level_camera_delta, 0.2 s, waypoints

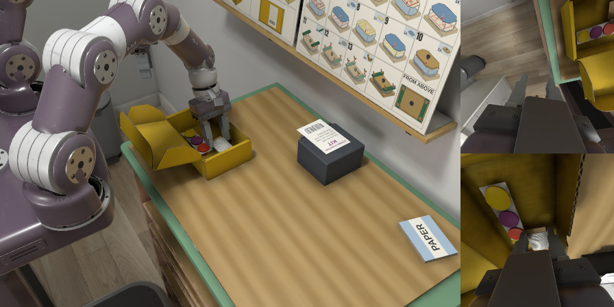R -79 770 922, 13 97 -20, 84 0 55, 41. L -268 642 1078, 0 100 0, 8 0 -100, 41. Base. Camera 814, -4 67 74, 100 6 0

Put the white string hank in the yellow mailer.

R500516500500500500510 L500500499 B500500500
